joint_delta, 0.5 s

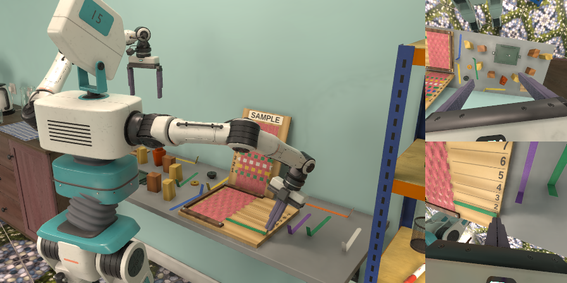R joints 47 102 -82 79 -59 78 -19, 197 -594 58, -17 36 -92, -27 -91 -31, 0. L joints 132 8 -115 60 -46 98 -134, 504 66 407, 0 0 -100, 0 100 0, 128. Torso joints 387. Base. Camera -1012 -879 816, 87 36 -34, 38 -92 -1

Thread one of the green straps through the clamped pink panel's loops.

R490514525638478452617500 B500500500
